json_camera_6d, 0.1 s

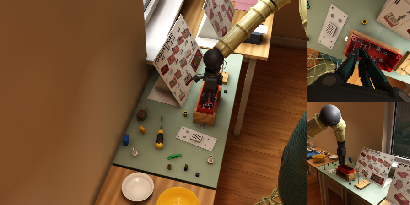R 263 -28 1692, 4 68 73, 19 -72 66, 11. Base. Camera 1393, -4 -67 -74
{"arm": {"position": [0.263, -0.028, 1.692], "rotation": [-0.980, -0.113, 0.161, 0.193, -0.725, 0.662], "gripper": 0.011}, "base": [0.000, 0.000, 0.000]}

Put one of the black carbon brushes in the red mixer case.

{"arm": {"position": [0.265, -0.040, 1.720], "rotation": [-0.957, -0.182, 0.224, 0.285, -0.721, 0.631], "gripper": 0.007}, "base": [0.000, 0.000, 0.000]}
